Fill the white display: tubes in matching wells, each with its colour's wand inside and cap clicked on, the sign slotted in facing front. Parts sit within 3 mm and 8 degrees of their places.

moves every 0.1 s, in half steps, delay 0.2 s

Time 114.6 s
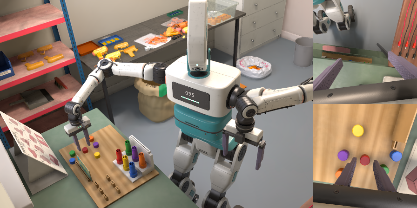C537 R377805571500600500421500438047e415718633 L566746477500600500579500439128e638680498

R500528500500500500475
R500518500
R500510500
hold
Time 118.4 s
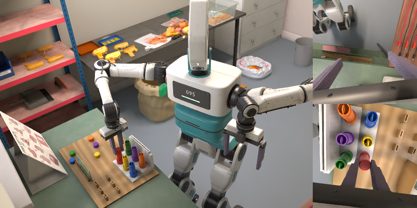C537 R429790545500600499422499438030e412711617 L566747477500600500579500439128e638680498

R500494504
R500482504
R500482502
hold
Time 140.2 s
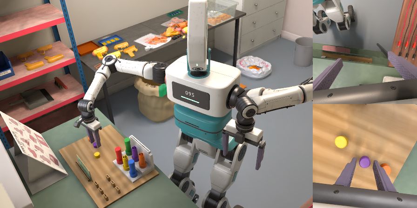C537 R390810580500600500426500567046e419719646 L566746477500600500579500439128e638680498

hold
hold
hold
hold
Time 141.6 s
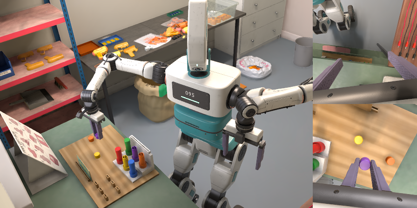C537 R403786573499600500426500567030e419716645 L566746477500600500579500439128e638680498

R586464447e483470448
R586470445e484468442
R587476443e485468434
R589480443e488466426
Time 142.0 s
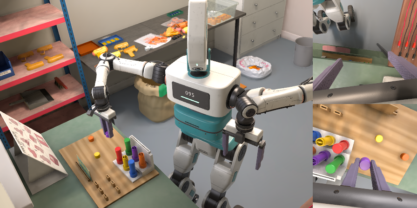C537 R421777561499600500426499567030e416709634 L566746477500600500579500439128e638680498

R589486443
R584496445
R576510452
R550524467
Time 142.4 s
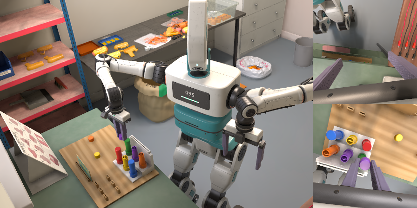C537 R440773549499600500426499567030e414703616 L566746477500600500579500439128e638680498

R526530483
R509522495
hold
R500500500
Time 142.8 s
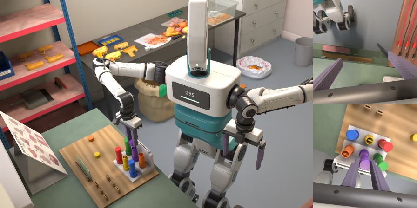C537 R450778543500600500426500567030e414703608 L566746477500600500579500439128e638680498

hold
R500502500
R498510500
R500518500
R500522498
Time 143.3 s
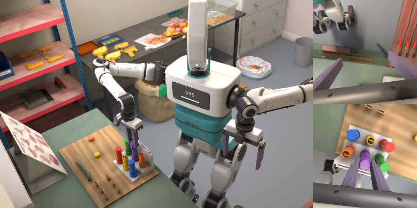C537 R450779543500600500426500567030e414703608 L566746477500600500579500439128e638680498

R500524500
R500526500e500502496
R500528500
R500532502
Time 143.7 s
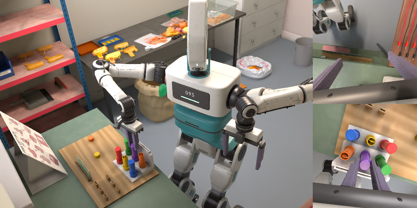C537 R450784543500600500426500567030e413705607 L566746477500600500579500439128e638680498

R500542502
R500544502
R500540504
R502524504
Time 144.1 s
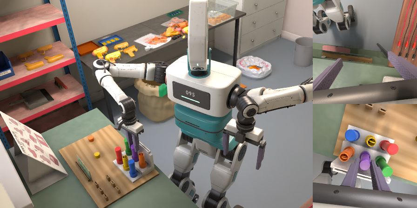C537 R450785542499600499426500567030e413705607 L566746477500600500579500439128e638680498

R502506504
R502490504
R502480504
R502482502
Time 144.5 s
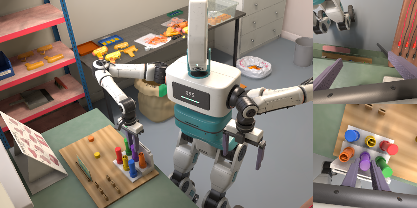C537 R449784542499600499426500567030e413705607 L566747477500600500579500439128e638681498

R502492502
hold
hold
R502508502
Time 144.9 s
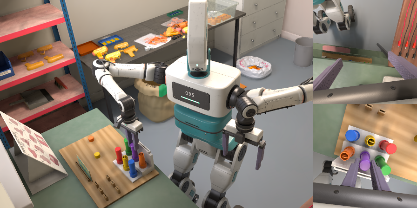C537 R449782542499600499426500567030e413704608 L566746477500600500579500439128e638680498

R502518502502500498517
R502516502
R502508502
hold
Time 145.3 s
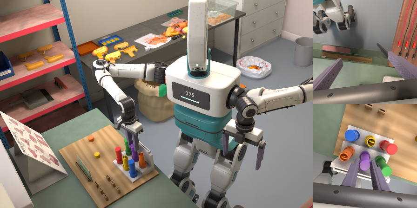C537 R449784542500600499426500567030e413705608 L566746477500600500579500439128e638680498

hold
R500500500500500500500
hold
hold
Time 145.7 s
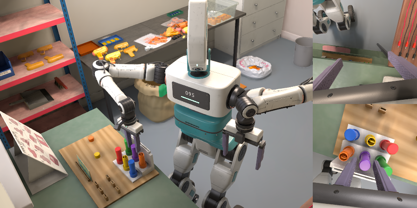C537 R450785543500600500426500567047e413705607 L566746477500600500579500439128e638680498

hold
R498476500
R494454503
R476446520
R452454537
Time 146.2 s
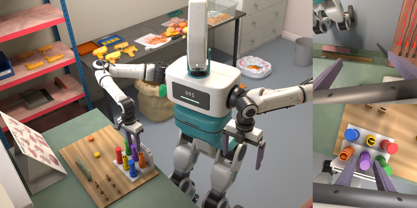C537 R449781543500600500426500567047e414704609 L566746477500600500579500439128e638680498

R430472553e505504583
R417490561
R415504565
R412514567
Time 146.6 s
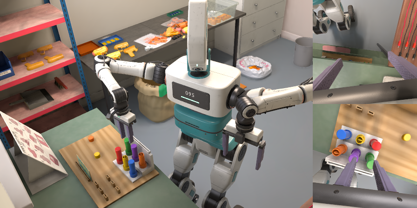C537 R438773552500600499426501567047e415705626 L566746477500600500579500439128e638680498

R413520565
R413522563
R413524565
R415528565
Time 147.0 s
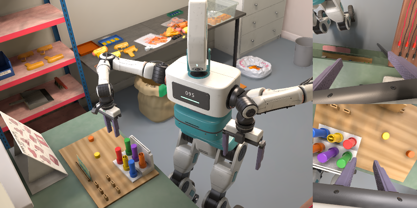C537 R419776566501600499426501567047e419713643 L566746477500600500579500439128e638680498

R417532563
R417538561
R419546558
R424554556
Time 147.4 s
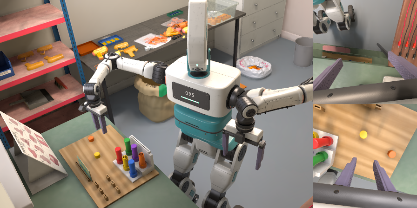C537 R400783580501600499426501567047e423718652 L566746477500600500579500439128e638680498

R434564549
R448570539
R467562523
R485548508
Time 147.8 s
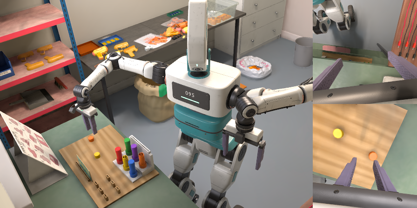C537 R385795592501600500426501567047e424720654 L566746477500600500579500439128e638680498

R498526502
hold
R500500500
hold
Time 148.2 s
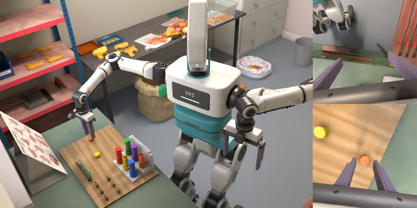C537 R381804594500600500426500567047e424720654 L566746477500600500579500439128e638680498

R500502500
R500514498
R500526498
R500530500
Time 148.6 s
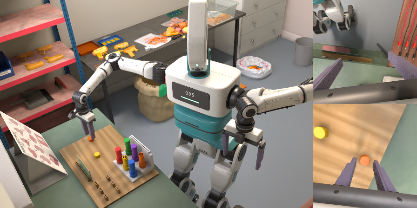C537 R381805594500600500426500567047e424721653 L566746477500600500579500439128e638680498

R500526500500500500475
R500518500
hold
R500502500
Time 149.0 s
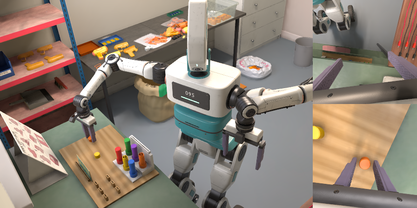C537 R381811594500600500426500567045e423721652 L566746477500600500579500439128e638680498

hold
hold
hold
hold
